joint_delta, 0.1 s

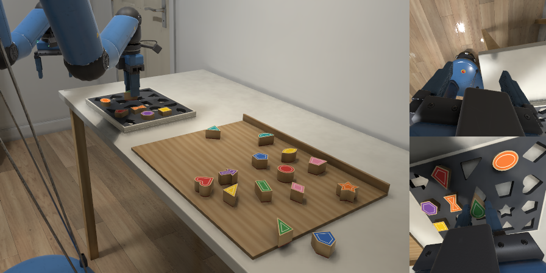R joints -39 20 86 0 -106 -131, 447 79 73, 0 -1 -100, 17 99 -1, 29. L joints 40 2 109 0 -111 20, 355 447 68, 0 0 -100, 87 -50 0, 94. Torso joints 710. Base. Camera -227 -974 462, 63 66 -41, 73 -68 2

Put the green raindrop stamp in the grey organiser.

R498500494505511487498 B500500500
